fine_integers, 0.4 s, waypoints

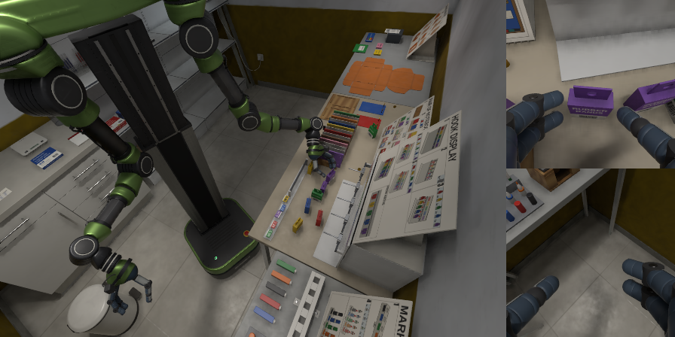R 430 -399 195, 60 -22 -77, -34 -94 1, 64, tips 0 -41 145, 12 40 146, -12 40 146. L 428 549 69, 71 7 -70, 10 -100 0, 54, tips 0 36 145, 12 -35 147, -12 -35 147. Base. Camera 829 -101 996, -55 32 -77, 61 78 -12
43015,-39873,19525,28031,-4876,10105,6404,0,-4110,14524,1152,4004,14630,-1151,4004,14631,42759,54911,6861,-28583,-1397,-11886,5393,0,3563,14534,1152,-3547,14682,-1151,-3533,14690,0,0,0

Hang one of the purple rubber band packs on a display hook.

42953,-39917,19534,28035,-4882,10110,6444,0,-4137,14526,1151,4039,14633,-1151,4039,14633,44458,55040,5189,-28675,-1375,-11900,5765,0,3774,14553,1152,-3728,14696,-1152,-3692,14707,3,-3,0
